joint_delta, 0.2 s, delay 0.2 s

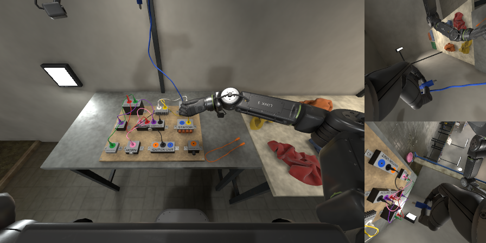R joints 79 45 -91 103 -41 27 40, 524 0 244, 66 63 -42, -69 72 -1, 1, tips 13 29 90, 16 47 91, 5 38 52, -9 35 47, -18 35 43. L joints 123 53 -84 102 -60 41 107, 524 91 597, 87 -31 -39, 30 95 -9, 1, tips 14 -29 90, 15 -48 92, 5 -38 52, -8 -36 46, -18 -35 42. Torso joints 821. Base. Head 0 50. Camera 130 -2 621, 64 0 -77, 0 -100 0

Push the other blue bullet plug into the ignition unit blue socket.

R501497499498499499502499t503515492i502487491m500500500r500500500l500500500 L498502501499502501496499t501493497i501507496m500500500r500501501l501501501 B469419501 E499500
